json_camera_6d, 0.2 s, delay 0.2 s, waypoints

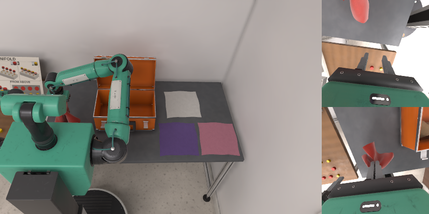R -568 -1 1374, -8 63 77, 100 4 7, 2. L -733 88 1336, -7 64 77, 2 77 -64, 42. Base. Camera 1329, 8 -64 -77
{"right": {"position": [-0.568, -0.001, 1.374], "rotation": [-0.017, -0.777, 0.629, 0.997, 0.038, 0.074], "gripper": 0.002}, "left": {"position": [-0.733, 0.088, 1.336], "rotation": [0.997, 0.028, 0.066, 0.021, 0.768, -0.640], "gripper": 0.042}, "base": [0.000, 0.000, 0.000]}

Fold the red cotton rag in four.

{"right": {"position": [-0.568, 0.012, 1.353], "rotation": [-0.019, -0.772, 0.636, 0.996, 0.037, 0.076], "gripper": 0.000}, "left": {"position": [-0.733, 0.088, 1.336], "rotation": [0.997, 0.028, 0.066, 0.021, 0.768, -0.640], "gripper": 0.042}, "base": [0.000, 0.000, 0.000]}
